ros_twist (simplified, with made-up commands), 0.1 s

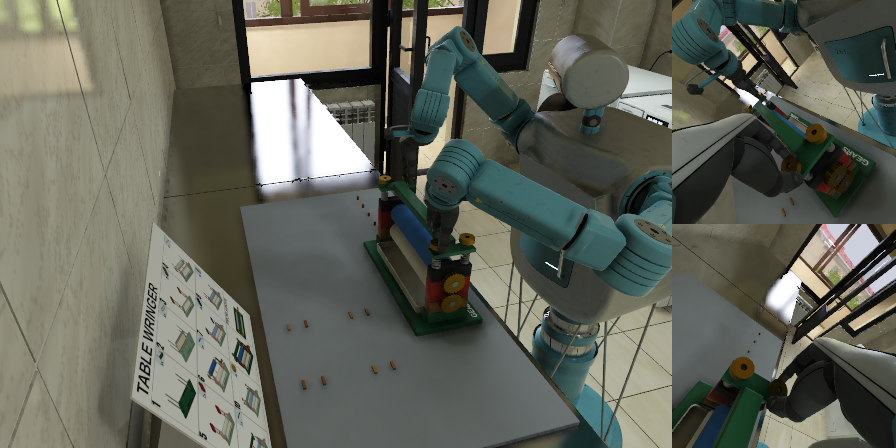R 451 -152 214, 0 0 -100, -20 -98 0, 13, tips 15 27 124, 15 66 126, 7 45 62. L 511 147 215, 0 0 -100, 21 98 0, 13, tips 17 -27 125, 16 -65 125, 7 -45 63. Base. Camera 889 865 713, -21 -84 -50, -97 25 -2

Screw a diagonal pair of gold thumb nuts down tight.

right_twist: {linear: {x: 0.000, y: 0.000, z: 0.000}, angular: {x: 0.00, y: 0.00, z: 1.49}}
right_gripper: {position: 0.013}
right_thumb: {thumb_x: -0.003, thumb_y: -0.013, thumb_z: 0.001}
right_index: {index_x: 0.000, index_y: 0.014, index_z: 0.002}
right_middle: {middle_x: 0.000, middle_y: 0.000, middle_z: 0.000}
left_twist: {linear: {x: 0.000, y: 0.000, z: 0.000}, angular: {x: 0.04, y: -0.02, z: 1.50}}
left_gripper: {position: 0.014}
left_thumb: {thumb_x: 0.003, thumb_y: 0.020, thumb_z: 0.001}
left_index: {index_x: 0.000, index_y: -0.020, index_z: 0.001}
left_middle: {middle_x: 0.000, middle_y: 0.000, middle_z: 0.000}
cmd_vel: {linear: {x: 0.000, y: 0.000}, angular: {z: 0.00}}
